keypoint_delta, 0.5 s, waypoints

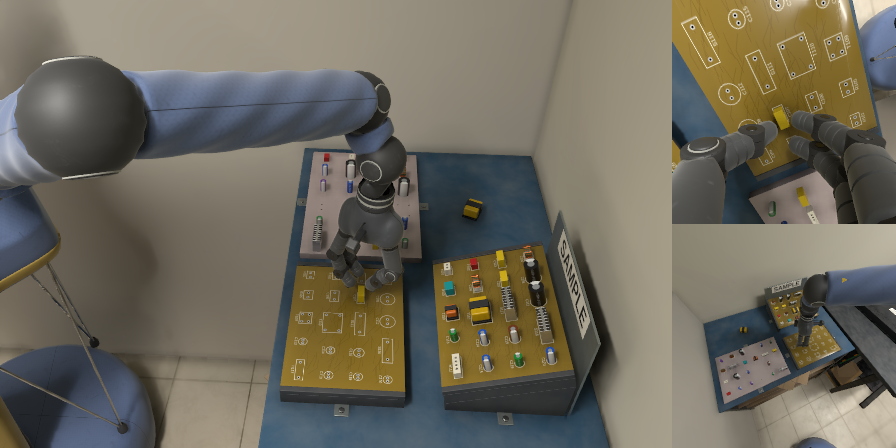R 51 863 817, -7 100 2, -87 -7 50, 13, tips 0 -19 177, 15 17 178, -15 17 178. Base. Camera 928, 0 67 74, 100 0 0

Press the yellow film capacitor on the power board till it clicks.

R482506499504501504496500509t500501500i500500500m500500500 B500500500
